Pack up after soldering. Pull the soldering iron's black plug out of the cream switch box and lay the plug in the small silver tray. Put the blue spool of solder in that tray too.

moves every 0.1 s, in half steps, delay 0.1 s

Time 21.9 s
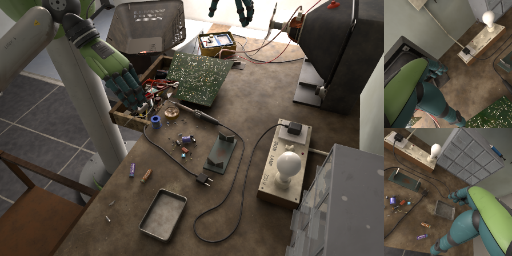C547 R454607377500600500583500444096t515488623i521606624m504606625r487607622l472604602e367594350 L524596448499600500417499556096t515512623i521394624m504394625r487393622l472396602e497582539

hold
Lm500502500
Li498500500m500519499r500511501l500502501
Li496500500m500544485r500542494l502524507
Li495500500m501556462r502564467l506554496
Li496500500m502543456r503553448l507562468
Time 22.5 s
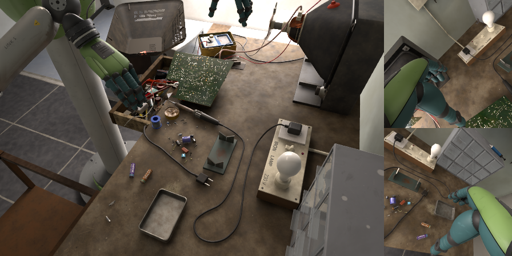C547 R454607377500600500583500444096t515488623i521606624m504606625r487607622l472604602e367594350 L524596447499600500417499556087t515512623i518395624m504425619r487420621l473409608e497582539

Lm502520467r502526452l504540454
Lm501505486l502514464
Lm501502493r500500492
Li500503501m500500495r500499497l501499493
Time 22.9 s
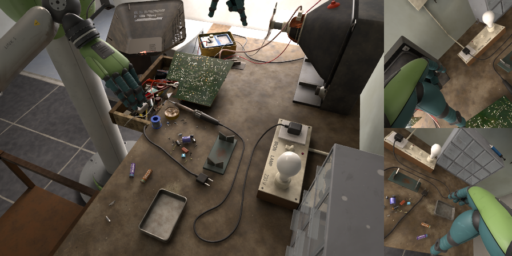C547 R454607377500600500583500444096t515488623i521606624m504606625r487607622l472604602e367594350 L524596447499600500417499556072t515512623i515395624m506456579r490460568l478462565e497582539

L502504494501504496500t500494501i500511501
L506512484504508493500t500489501i500516501
L512522471506514487500t500488501i500514500l500500499
L518530460507520480500t500487500i500505500
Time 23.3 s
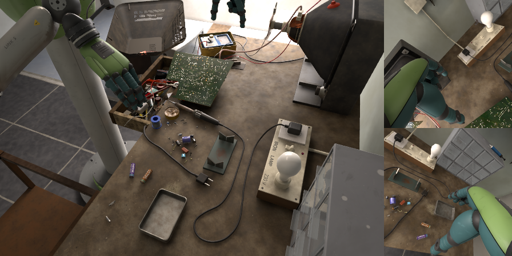C547 R454607377500600500583500444096t515488623i521606624m504606625r487607622l472604602e367594350 L525597445503600502419501559057t515504624i516408625m506456574r490459566l479461560e498582538

L523540449509526474500t500495501i500506501
L526550438512530468500t500483501i500517500m500500498r500500498l501500498
L532556432514534465500t500497500i500503500m501500500r500501500l501500500
L535560432514536462500t500487499i500509499m500500498r500500499l501500499
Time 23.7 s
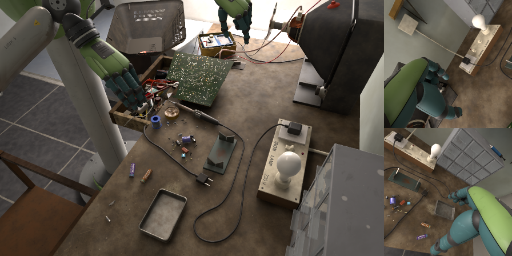C547 R454607377500600500583500444096t515488623i521606624m504606625r487607622l472604602e367594350 L532608432528596508438512577035t515489625i515422626m506456573r490460565l479461558e498587529

L536560433514538462500t500505499i500490500m500500501r500500501l500500501
L538562435515538461500
L539564436515538461500
L541566437514538462500e495514466
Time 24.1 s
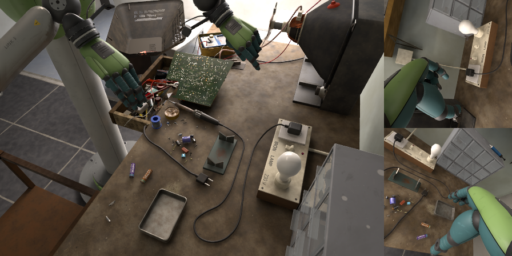C547 R454607377500600500583500444096t515488623i521606624m504606625r487607622l472604602e367594350 L541621418556583507466515593043t515493624i515413626m506456574r490460566l479461559e497591521

L545566441513538461500e496512465
L547564445513538461500
L546564453513536464500
L544558458512532468500
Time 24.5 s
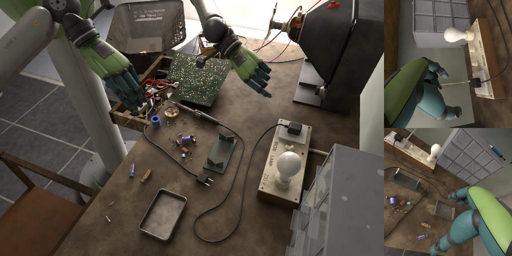C547 R454607377500600500583500444096t515488623i521606624m504606625r487607622l472604602e367594350 L551633406575566497494511599044t515494624i515413626m506456574r490460566l479461559e496593515

L543552466511530472500
L540548471509526474500
L534540479506518481500
L530536484503512490500
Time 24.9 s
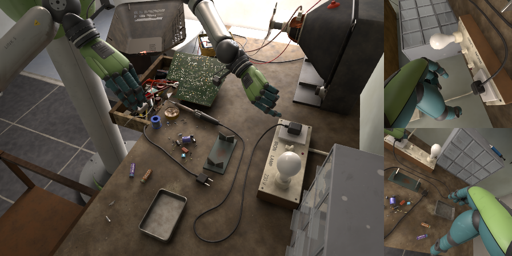C547 R454607377500600500583500444096t515488623i521606624m504606625r487607622l472604602e367594350 L560644399586550486515502599044t515494624i515413626m506456574r490460566l479461559e494595506

L527526487502506494500
L520518489
L511512493
hold
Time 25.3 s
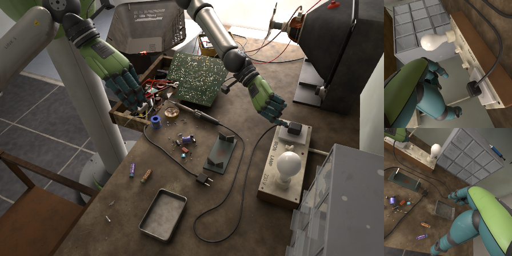C547 R454607377500600500583500444096t515488623i521606624m504606625r487607622l472604602e367594350 L565649396587547483519500598044t515494624i515413626m506456574r490460566l479461559e491597498

hold
L503500500t500498500
L506508500t500494500i500504500
L508516499
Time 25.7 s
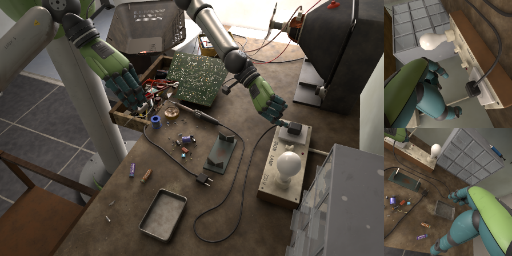C547 R454607377500600500583500444096t515488623i521606624m504606625r487607622l472604602e367594350 L566650396587547483519500598042t515492624i515413626m506456574r490460566l479461559e491597497

L514526499500498500500t500495500i500504500
L518532497t500496500i500504500
L517536499i500504500
L516532500
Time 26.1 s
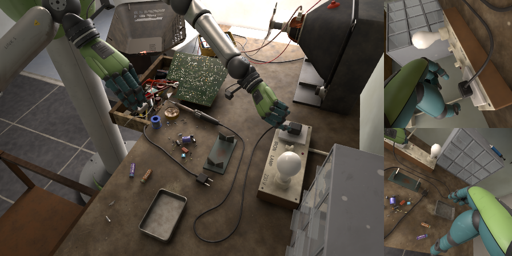C547 R454607377500600500583500444096t515488623i521606624m504606625r487607622l472604602e367594350 L570656396587547484519500598034t515486624i515419626m506456574r490460566l479461559e487600490

L514526499t501486498i501515498m500500498r500500498l500500499
L510520498t500498500i500504500m500500501r500500501l501500500
L507516498t501486498i501514498m500500498r500500498l500500499
L506514500t499507501i499493501m500500501r500500501l500500501
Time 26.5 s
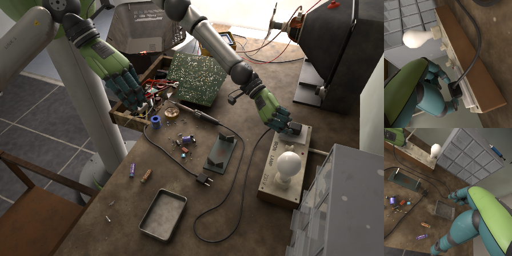C547 R454607377500600500583500444096t515488623i521606624m504606625r487607622l472604602e367594350 L572661395587547483519500598023t515479624i516427625m506456574r490460565l479461559e483600483

hold
Lt500509501i499491501
Lt500504500i499496500
L500500500t500495500i500504500
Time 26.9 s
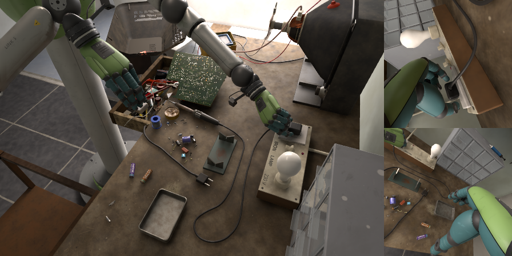C547 R454607377500600500583500444096t515488623i521606624m504606625r487607622l472604602e367594350 L572662395587547484519500598032t515486625i515420626m506456574r490460566l478461560e481600478

Lt500493500
Li500505500
Lt500495500i500506500
Lt500496500i500506500
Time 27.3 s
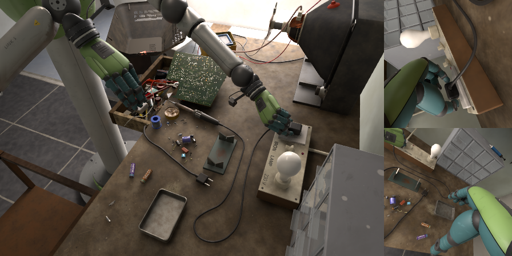C547 R454607377500600500583500444096t515488623i521606624m504606625r487607622l472604602e367594350 L572662395587547484519500598024t515479625i515425626m506456574r490460566l478461560e481600478

Lt500496500i500506500
Lt500499499i500503499
Lt501486497i502515496m500500499r500500499l501500499
Lt502473491i504528490m500500497r500500497l501500497
Lt504464486i506536485
Lt504465487m500500497r500500497
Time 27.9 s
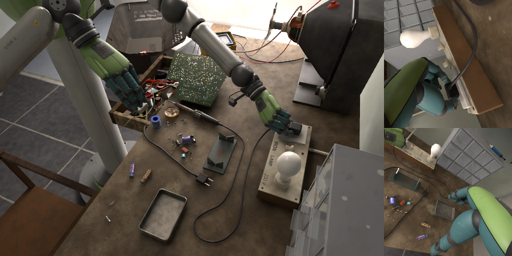C547 R454607377500600500583500444096t515488623i521606624m504606625r487607622l472604602e367594350 L572662395587547484519500598018t515476624i515430625m506456573r490460565l479461559e481600478

Lm500500497r500500497l501500498
Lm500500497l501499498
Lm500500497r500500497l501499498
Lm500500497r500500497l500500498
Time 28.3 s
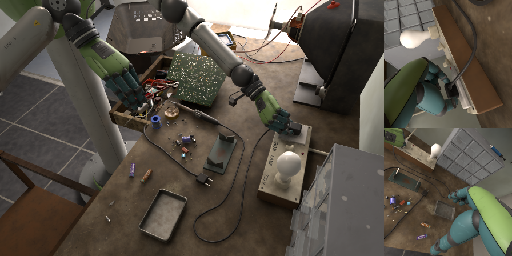C547 R454607377500600500583500444096t515488623i521606624m504606625r487607622l472604602e367594350 L572662395587547483519500598017t515475624i514430625m506456569r490460561l479460555e481600478

hold
L500496500m500500497r500499497l500500498
L499492502
L499488502
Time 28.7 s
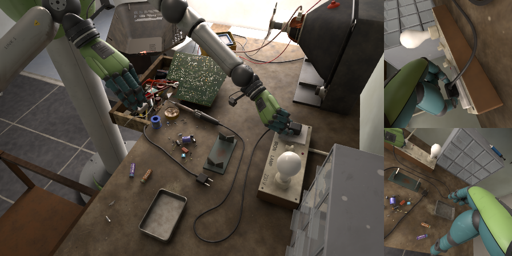C547 R454607377500600500583500444096t515488623i521606624m504606625r487607622l472604602e367594350 L572662395587547483519500598017t515475624i514430625m507456566r490460559l479460553e481600478

L497482500i506536485m500499498r500499499l500499499
L497478500
L496474499
L494472498r499499499l500499499
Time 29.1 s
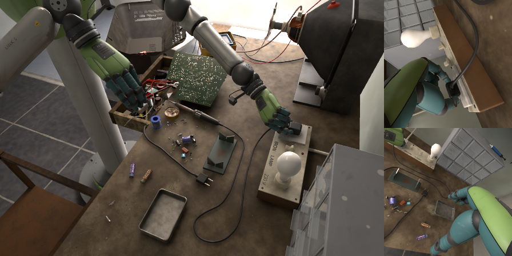C547 R455607377500600501583501444096t515488623i521606624m504606625r487607622l472604602e367594350 L572661396587547484519500598017t519474624i518429626m507455563r490458557l478459552e484600483

L494468498
L496470499
L499480502
L498478499t504467486r500499500
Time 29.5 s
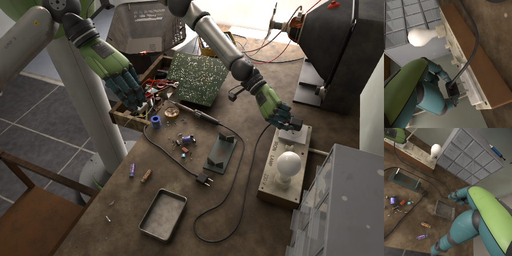C547 R455607378500600500583500444096t515488623i521606624m504606625r487607622l472604602e367594350 L572655396587547484518500598017t516474624i518429626m507455563r490458556l478458551e487598488

L496478502
L497488500
hold
hold
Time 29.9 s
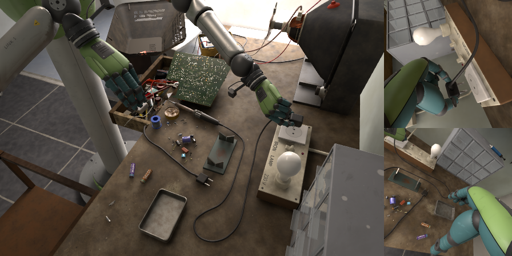C547 R454607377500600500583500444096t515488623i521606624m504606625r487607622l472604602e367594350 L571652396587547484518500598017t516474624i518429626m507455563r490457556l478458551e489596491

hold
L489498504
L477496509500500503500
L470494514502500507500
